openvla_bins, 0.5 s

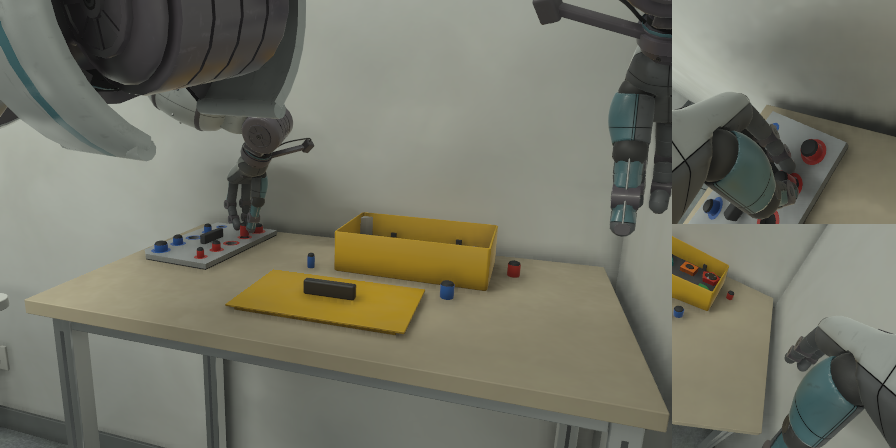R 307 -19 557, -2 97 25, 58 -19 79, 119, tips 21 -14 152, 30 130 154, 6 130 155. L -201 -4 1225, -6 97 23, 61 22 -76, 10, tips 21 -41 153, 30 -70 154, 5 -73 154. Base. Camera 351, 2 -97 -25

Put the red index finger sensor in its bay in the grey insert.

128 128 128 128 128 128 255 128 128 128 128 128 128 128 128 128 128 136 130 127 128 128 0 128 128 128 128 128 128 128 128 128 128 128 128
